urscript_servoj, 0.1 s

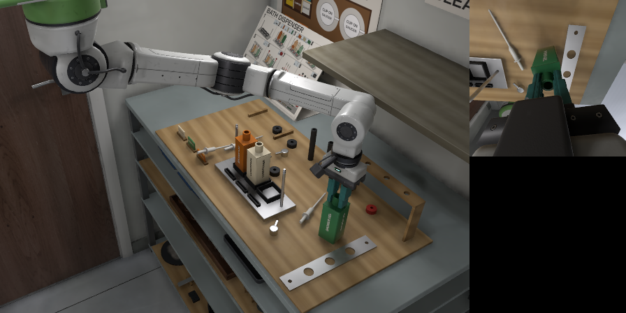R joints -3 71 82 64 -69 -89 -75, 822 -317 146, 0 1 -100, 25 -97 -1, 22. Torso joints 569. Base. Camera 154 -934 950, 41 68 -61, 86 -51 0
servoj([-0.0530, 1.2343, 1.4314, 1.1247, -1.2015, -1.5523, -1.3024])
rq_move(195)
set_torso([0.569])
set_base([0.000, 0.000, 0.0000])

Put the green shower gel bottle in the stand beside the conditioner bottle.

servoj([-0.0584, 1.2668, 1.4049, 1.1542, -1.2199, -1.5999, -1.3164])
rq_move(226)
set_base([0.000, 0.000, -0.0003])
